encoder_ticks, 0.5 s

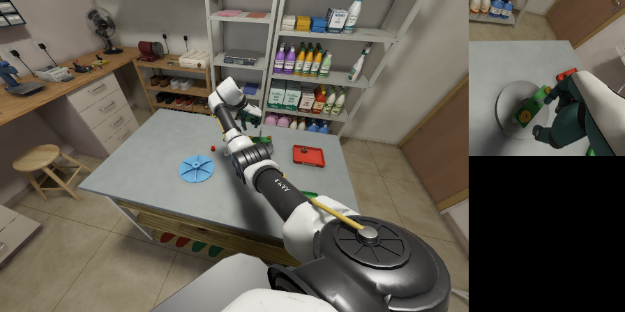R joints 60 14 45 -31 -105 81, 568 -468 984, -6 1 -100, -21 -98 0, 23, tips 15 20 124, 15 74 126, 6 44 73, -10 41 63, -21 39 59. Torso joints 358. Base. Head -33 45. Camera 76 -49 1460, 57 -38 -73, -54 -84 1
2725,2204,2561,1693,855,2974,23,15,20,124,15,74,126,6,44,73,-10,41,63,-21,39,59,358,0,0,2048,1673,2559

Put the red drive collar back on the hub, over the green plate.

2676,2131,2720,1697,891,2874,23,15,20,124,15,74,126,6,44,74,-10,41,65,-21,39,59,358,0,0,2048,1673,2559
